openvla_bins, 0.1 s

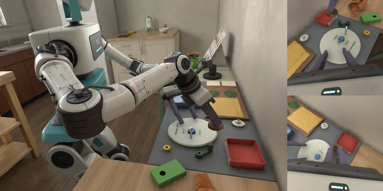R 252 87 669, 60 67 43, 20 40 -90, 16. L 197 104 848, 37 89 -26, -89 27 -37, 64. Base. Camera 497, -10 -90 -42

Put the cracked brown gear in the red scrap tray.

142 132 122 128 131 130 0 128 128 128 128 128 128 128 128 128 128
